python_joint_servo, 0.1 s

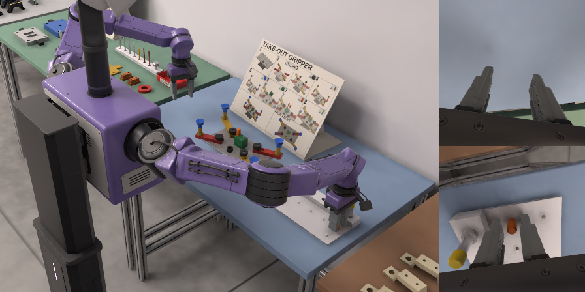R joints 121 76 40 87 -57 -84 -58, 477 -513 876, 0 0 -100, -100 1 0, 26. L joints 123 50 53 104 82 89 -91, 504 242 971, 0 0 -100, -94 34 0, 52. Torso joints 746. Base. Camera -562 -1171 1938, 55 62 -56, 75 -66 1
right.servo_j([2.118, 1.323, 0.698, 1.525, -0.993, -1.472, -1.019])
right.gripper.move(0.026)
left.servo_j([2.140, 0.866, 0.922, 1.810, 1.423, 1.554, -1.590])
left.gripper.move(0.052)
torso.move(0.746)
base.move(0.000, 0.000, 0.000)

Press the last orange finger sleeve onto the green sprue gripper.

right.gripper.move(0.000)
